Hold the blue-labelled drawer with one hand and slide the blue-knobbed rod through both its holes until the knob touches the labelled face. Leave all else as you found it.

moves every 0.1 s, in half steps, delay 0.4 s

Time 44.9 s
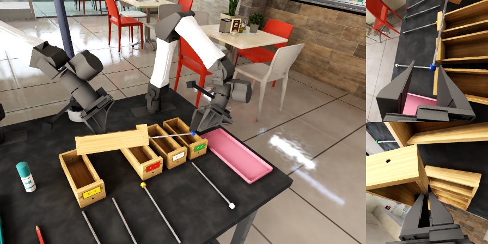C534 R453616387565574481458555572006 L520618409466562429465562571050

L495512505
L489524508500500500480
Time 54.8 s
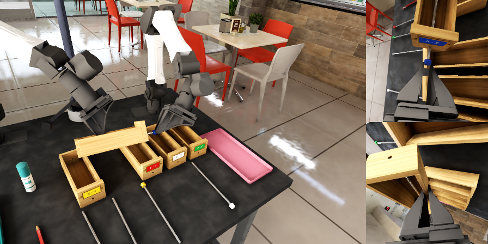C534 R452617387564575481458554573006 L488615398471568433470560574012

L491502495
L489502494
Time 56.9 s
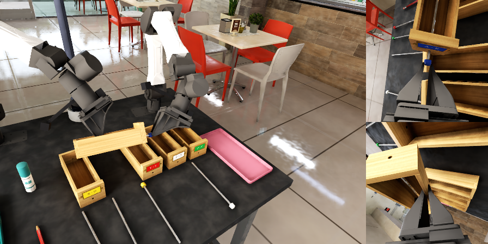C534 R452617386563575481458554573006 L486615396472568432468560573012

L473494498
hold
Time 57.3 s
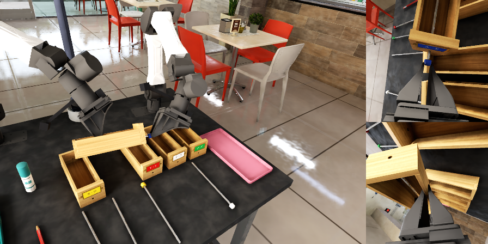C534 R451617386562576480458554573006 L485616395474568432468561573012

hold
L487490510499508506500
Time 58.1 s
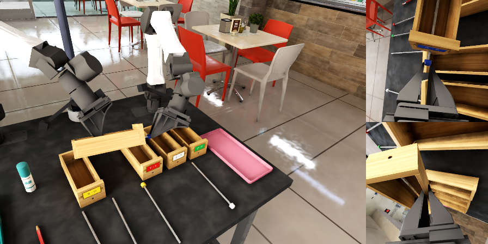C534 R451617386562576480458554573006 L486615396478570432468560573012

hold
hold
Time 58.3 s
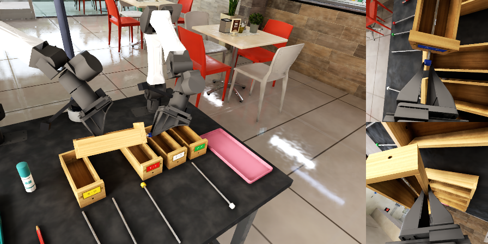C534 R452617387563575481457554573006 L487615397480571433468560573012

hold
L499504504504500497500
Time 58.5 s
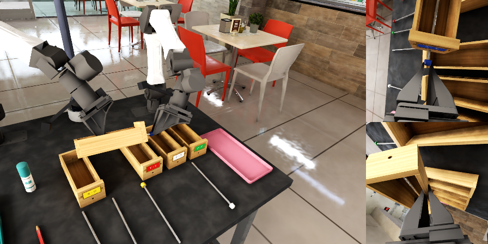C534 R452617387564575482457554573006 L488615398481572433468560574012

L499502504504498497500
L503504504504496497500
L503504504
hold
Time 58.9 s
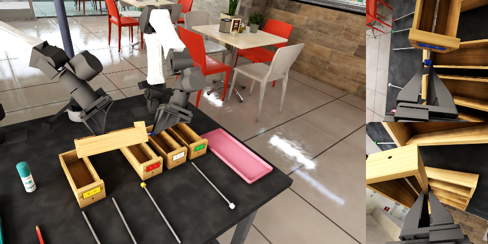C534 R452617387564575482457554573006 L488614398482572433468560574012

hold
L498504500
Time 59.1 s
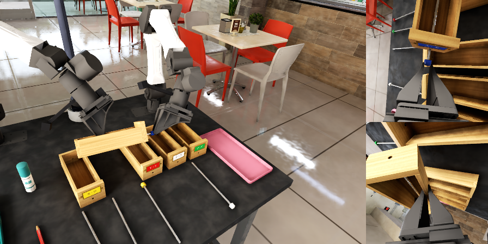C534 R452617387564575482458554573006 L487614398483573433468560574012

L496504499
L494504499
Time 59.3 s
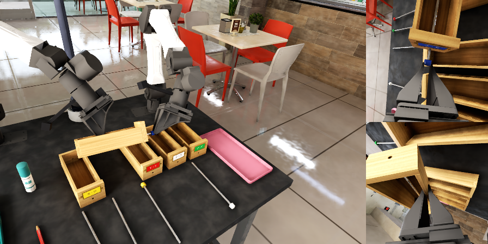C534 R452617387564575482458554573006 L488614398483573433468560574012

L494504499
L493504497
L493504497
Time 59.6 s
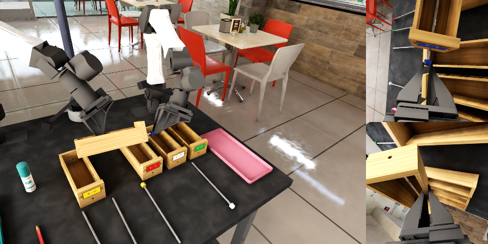C534 R452617387564575482458554573006 L487614398483573434468560574012

L491504497
L489504498
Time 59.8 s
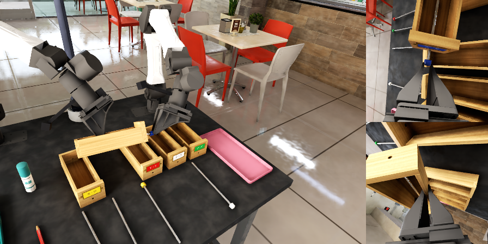C534 R452617387564575482458554573006 L487614397483573434468560574012

L490502500
L494502501
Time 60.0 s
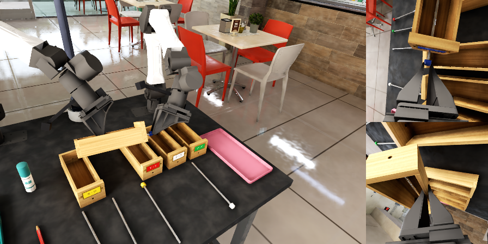C534 R452617387564575481458554573006 L486614397484573434468560574012

hold
hold
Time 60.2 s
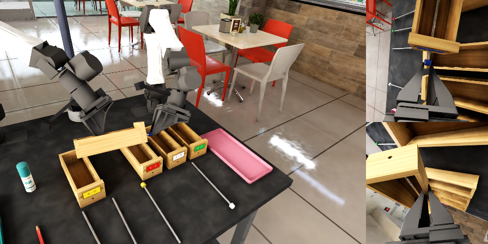C534 R452617387563575481458554573006 L485614396484573434468560573012

L491502497
L485502494
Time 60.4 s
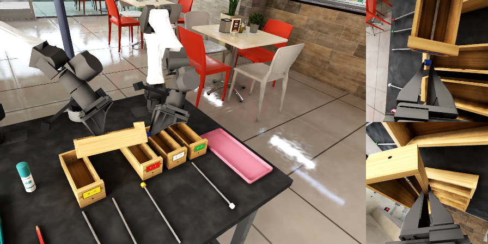C534 R452617387563575481457554573006 L485614396484573434468560574012

L481502493
L481504493
L483504495
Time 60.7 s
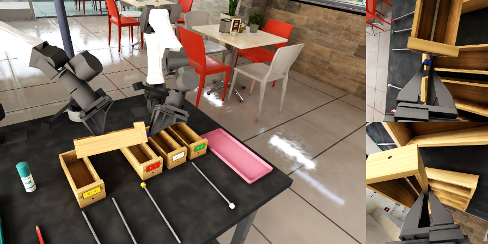C534 R452617387563575481457554573006 L485614396484573434468560574012

L483504497
L486504498
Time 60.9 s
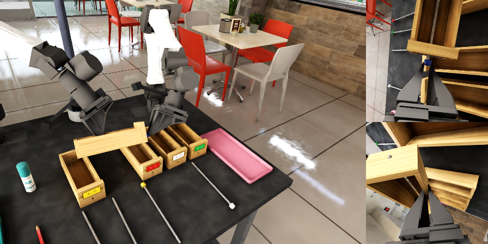C534 R452617387563575481457554573006 L483614395484573434468560574012

hold
hold
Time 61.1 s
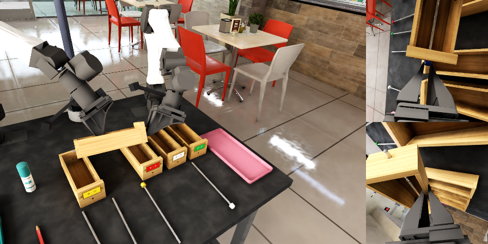C534 R452617387563575481458554573006 L482614394485573434467560573012

hold
L490502504501504504516
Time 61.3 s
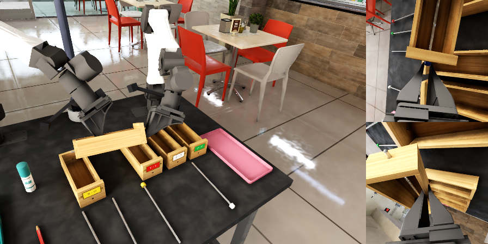C534 R451617386562576480457554573006 L481615394486574434467560573012

hold
hold
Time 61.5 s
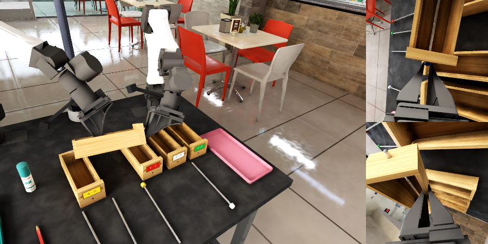C534 R451617386562576480457554573006 L481615393486573434467560573012

hold
L507500507
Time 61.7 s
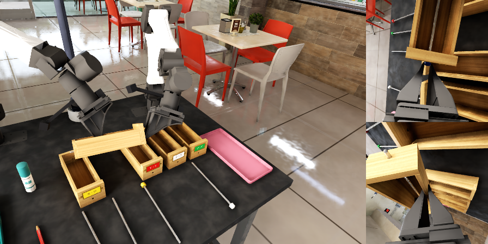C534 R451617386563575480458554573006 L481615394485573434467560573024

L529498517
L552492530
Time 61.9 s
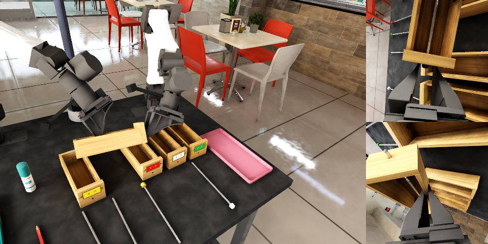C534 R452617386563575480458554573006 L481615394485573434467560573028

L570484541
L572478545
L570478543
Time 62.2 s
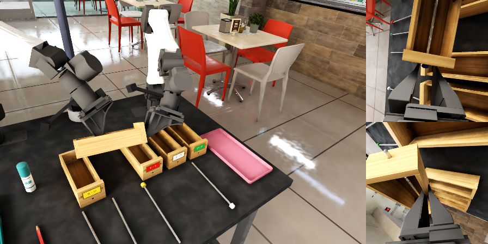C534 R452617386564575481458555573006 L482615394484573434468559574028

L563482536
L555484529
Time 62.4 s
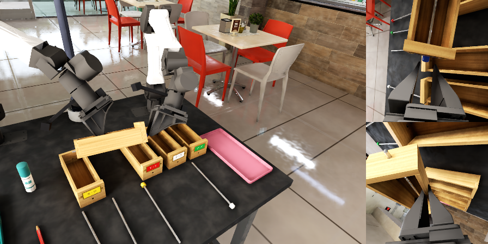C534 R452617386564574481458555573006 L487614397484573434468559574028

L540488520500500500500
hold
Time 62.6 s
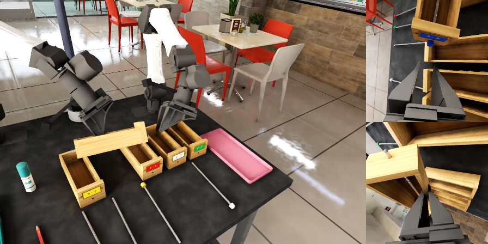C534 R452617386564574481458555573006 L494612402484573434468559574028

L507498505
hold
